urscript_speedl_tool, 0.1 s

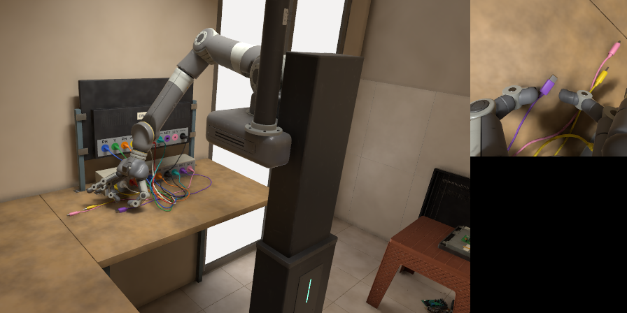R -365 642 1214, -22 92 -34, -96 -16 22, 31, tips 0 -28 158, 30 125 157, 0 26 160, -30 123 158. Base. Camera 675, 3 33 94, 100 -8 0

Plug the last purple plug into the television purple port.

speedl(in_tool([-0.006, 0.003, 0.061, 0.00, 0.00, 0.00]), a=5)
rq_move(203)
set_thumb([0.000, 0.000, 0.000])
set_index([0.000, 0.000, 0.000])
set_middle([0.000, 0.000, 0.000])
set_ring([0.000, 0.000, 0.000])
set_base([0.000, 0.000, 0.00])
